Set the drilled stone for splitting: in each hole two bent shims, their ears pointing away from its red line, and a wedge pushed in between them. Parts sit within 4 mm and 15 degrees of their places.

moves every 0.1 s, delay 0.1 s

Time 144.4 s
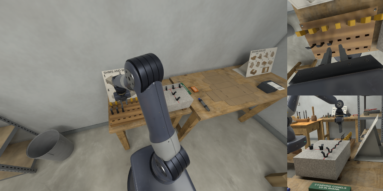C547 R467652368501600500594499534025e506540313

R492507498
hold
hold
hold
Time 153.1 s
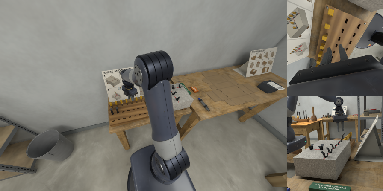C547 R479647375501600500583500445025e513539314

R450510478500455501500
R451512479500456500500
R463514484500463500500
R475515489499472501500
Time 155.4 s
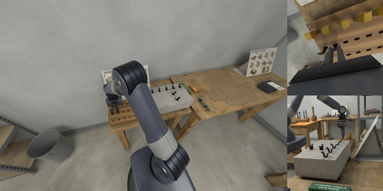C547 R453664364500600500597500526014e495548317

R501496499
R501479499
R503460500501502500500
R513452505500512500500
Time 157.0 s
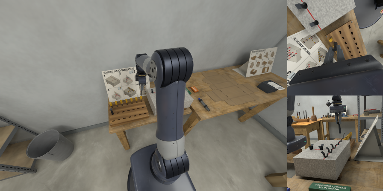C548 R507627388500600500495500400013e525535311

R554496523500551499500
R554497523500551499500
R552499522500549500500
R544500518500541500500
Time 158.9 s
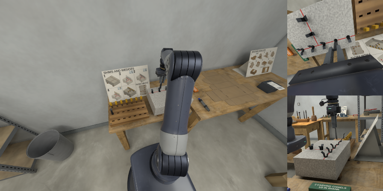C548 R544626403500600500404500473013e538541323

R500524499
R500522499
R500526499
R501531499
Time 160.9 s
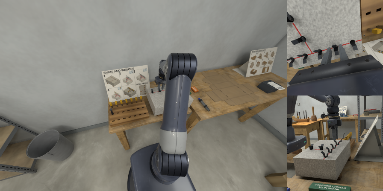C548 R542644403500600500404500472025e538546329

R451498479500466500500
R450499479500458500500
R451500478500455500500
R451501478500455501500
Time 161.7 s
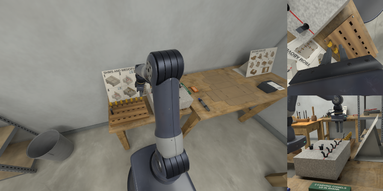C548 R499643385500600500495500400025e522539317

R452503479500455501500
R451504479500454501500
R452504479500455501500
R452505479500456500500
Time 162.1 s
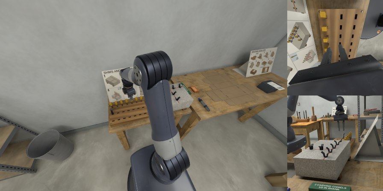C547 R478645376500600500560500420025e513539314

R452506479500455500500
R452507479500454501500
R453510479500455501500
R455512481500457500500
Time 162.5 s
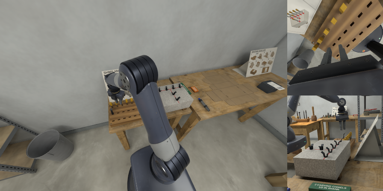C547 R457648367500600500597500476025e502542313

R464514484500463500500
R476514489500472501500
R489509495500485501500
R498504499
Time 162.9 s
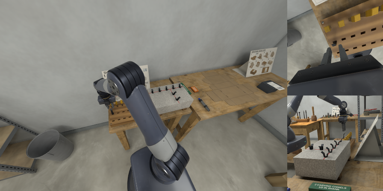C547 R442655361500600500597499526025e493547312

hold
hold
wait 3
R503499500
hold
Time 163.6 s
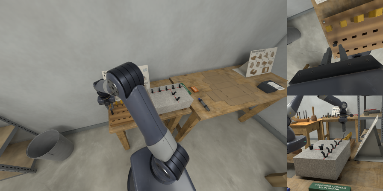C547 R442655361500600500596500526025e492547313

hold
hold
R501509500
R501519500
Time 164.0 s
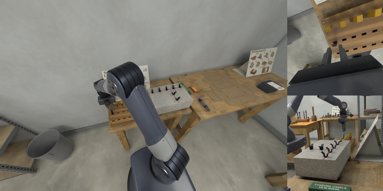C547 R443655362500600500596500526025e492547313

R501521499
R501514499500500500474
R501507499
hold
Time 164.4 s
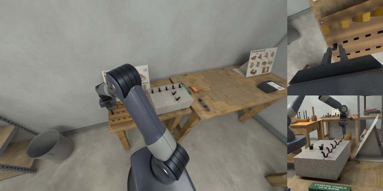C547 R443663361500600500596500526025e490551315

hold
R501496500
R501479500
R502460500500502501500
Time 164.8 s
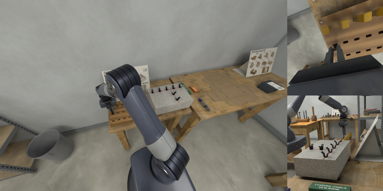C547 R443663361500600500596500526013e490551315

R510453503500511500500
R519456507500523500500
R529463512500534500500
R536470515499541500500
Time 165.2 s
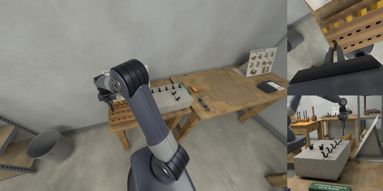C547 R446645363500600500600500509013e497543310

R540475517499545500500
R542479518500545500500
R543483518500545499500
R544485519500545499500
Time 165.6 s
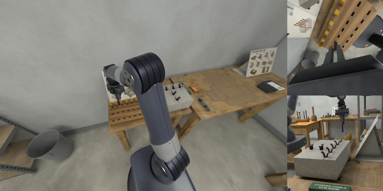C547 R462634370500600500585500447013e508538309

R545487519500545500500
R546488519500546500500
R545491519500545500500
R545492520500545499500
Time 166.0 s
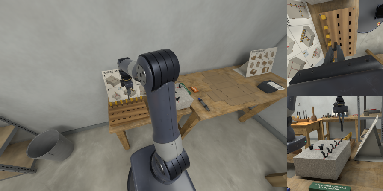C547 R482629379500600500532500405013e516536309

R545493519500545499500
R545494519500545500500
R546495520500545500500
R545497520500545500500
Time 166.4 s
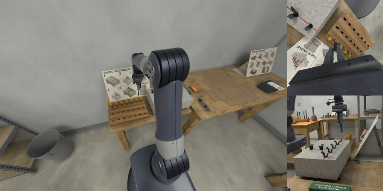C548 R501626387500600500465500407013e523535312

R545498519500544500500
R544499518500543499500
R537500516500537499500
R527501512500528500500
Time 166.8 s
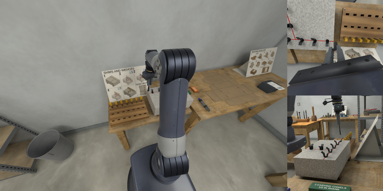C548 R521625396500600500414500449013e530537317

R515501506500515500500
R505500501
hold
hold
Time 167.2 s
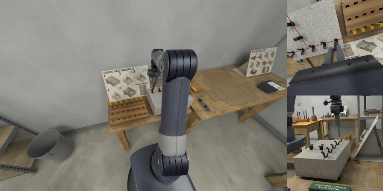C548 R528626399500600500404500473013e532539319

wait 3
R500500499
R499500499
hold
R500499499
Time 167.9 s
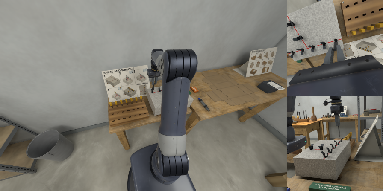C548 R528626399500600500404500473013e532539319

hold
hold
R501510499500502501500
R500521499499504501500
R500525500
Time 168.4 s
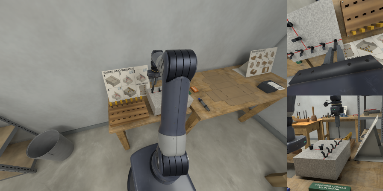C547 R528629399499600499403499475013e532539320

R500522500
R501525499
R501530498
R501530498
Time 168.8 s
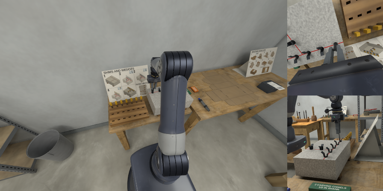C548 R528640399499600499403499476013e532542324

R501526499
R500518499
R500510499
hold
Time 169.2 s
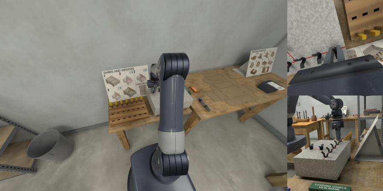C548 R528651399499600499403499476013e532545328

R501500499
hold
hold
R500499499500500500512
hold
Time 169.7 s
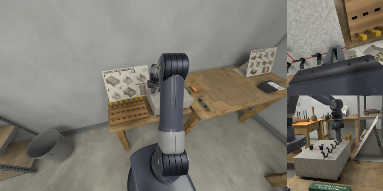C548 R528651399499600499403499476014e532546329

hold
hold
R501497499
R501484499
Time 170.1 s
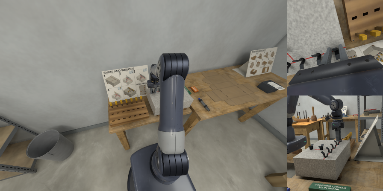C548 R528651399499600499403499476025e532546329

R500472499501499499500
R495478498502489499503
R489491497501477500500
R486498497500465500500
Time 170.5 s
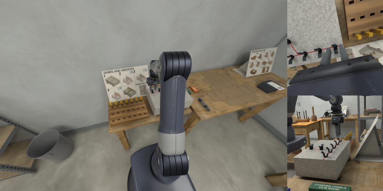C547 R526643399500600500406500465028e531543325

R486500497500458500500
R486500497500455500500
R486501496500454500500
R486502496501454500500
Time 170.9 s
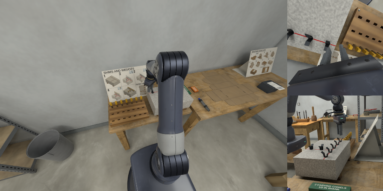C548 R520643398500600500445500417028e529542324

R486502496501454500500
R486502496500454500500
R486503497500454500500
R487503497500454500500
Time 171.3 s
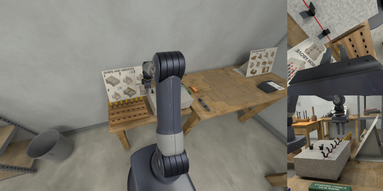C548 R513644396500600500511500401028e526542324

R487504496500454500500
R487505496500454500500
R488506497500454501500
R488506497500454501500
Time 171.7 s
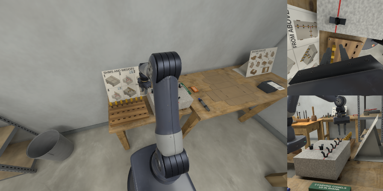C548 R508646395501600500572500431028e523543324

R489507497501454500500
R491509498501455500500
R492511498500456500500
R495510498500463500500
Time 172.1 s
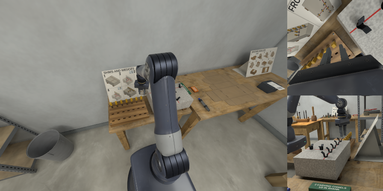C548 R503650394500600500600500492028e521544325

R498507498500472500500
R500504499500485500500
R501502499500495500500
hold
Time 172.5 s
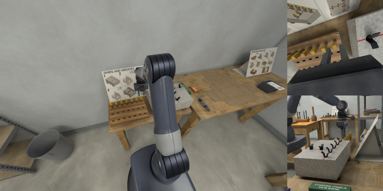C548 R502653394500600500596500527028e520546327

hold
hold
R500510499
R499521498500499500500
R500521497
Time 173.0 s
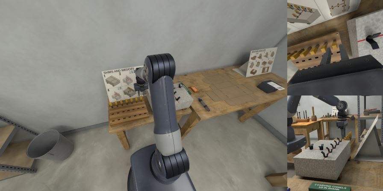C547 R502655394500600500596500527028e519546328

R500514499501500500471
R501507499
hold
R501499499
